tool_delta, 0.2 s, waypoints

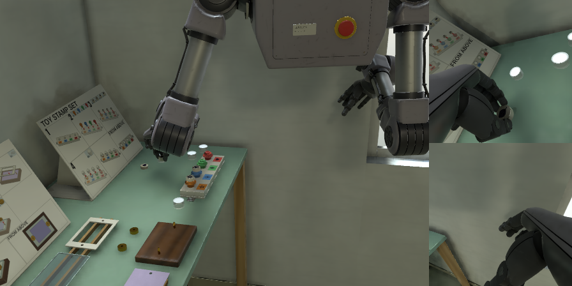R 404 527 1487, -57 82 10, 20 1 98, 96, tips 15 -12 123, 26 105 124, 5 106 125, -16 106 122, -40 102 103. L -209 679 1492, -1 100 0, 55 0 -83, 20, tips 15 -29 124, 22 -64 125, 5 -63 125, -12 -43 56, -28 -40 51. Base. Camera 759, -2 39 92, 100 4 0

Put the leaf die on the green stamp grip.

R500500500 L525514500500501534485t502481494i499510497m500511495r500500500l500500500 B500500500
